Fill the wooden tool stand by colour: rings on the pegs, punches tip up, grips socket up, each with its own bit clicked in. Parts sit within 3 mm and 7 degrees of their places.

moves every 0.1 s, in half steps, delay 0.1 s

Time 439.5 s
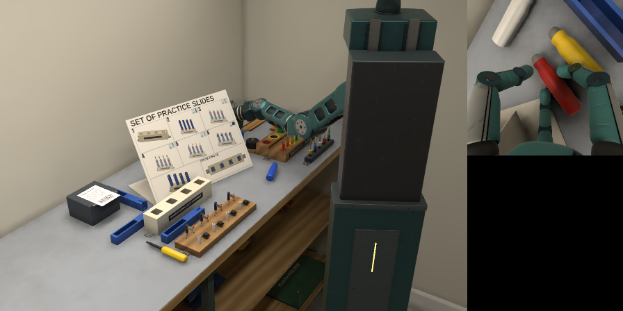C527 R480722715456585529583551476040t500472652i525514653m476514653e558674641

hold
R501508498
hold
R501506498
hold
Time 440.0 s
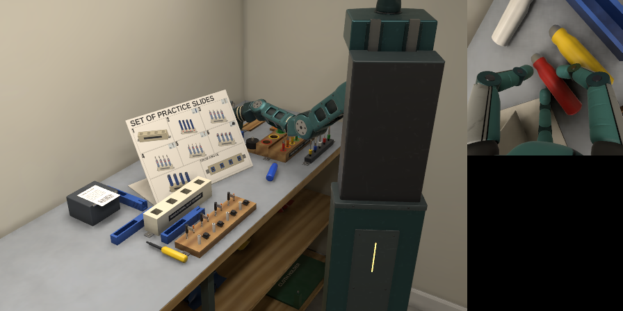C527 R480723714456585530583551476039t500472652i524514653m476514653e558674640

hold
hold
Ri501501500m504498501
Rm509495496
Ri496498501m509495496
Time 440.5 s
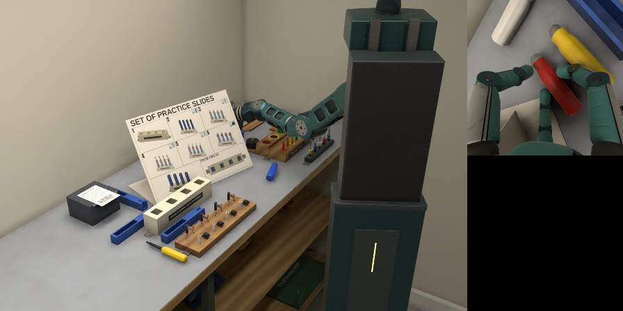C527 R480723714456585530583551476039t500472652i524514652m476514653e558675640

Rm509495496
Rm509495496
Rm509495496
Rm509495495
Ri497498499m509495495
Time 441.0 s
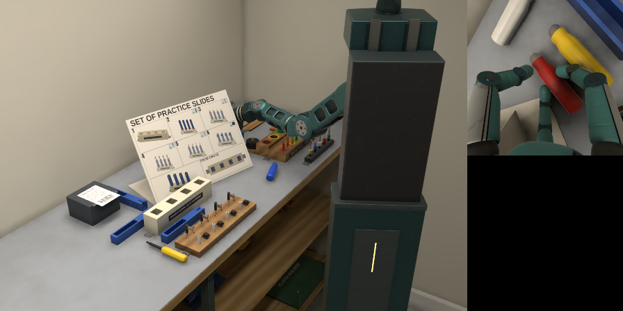C527 R480723714456585530583551476032t500472652i524514655m485509650e558675640

hold
hold
hold
R500498500
R502488501
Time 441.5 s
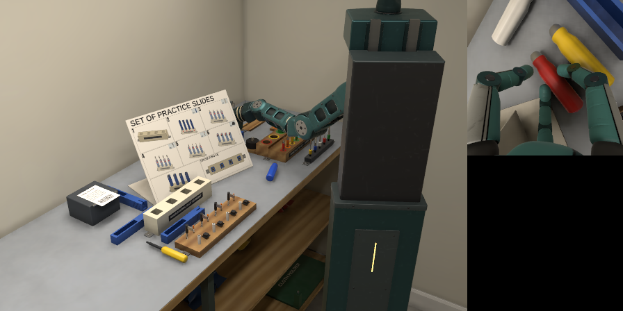C527 R480723714456585530583551476032t500472652i525515655m487508649e558675640

R501474502
R503460505i494496498
R506456510
R510462515
R507478512
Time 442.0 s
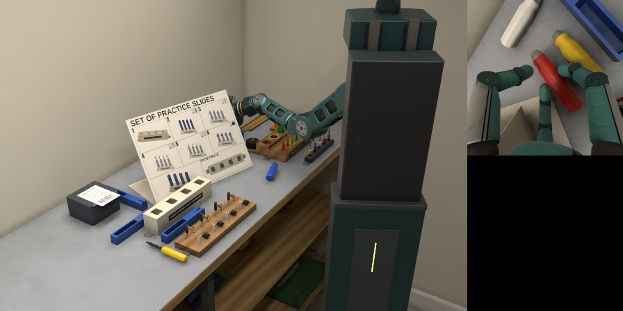C527 R480716715456585529583551476032t500472652i527515655m488507648e559675640

R505492505i494496498
hold
hold
R519486493490496507500
R540472484480492513500
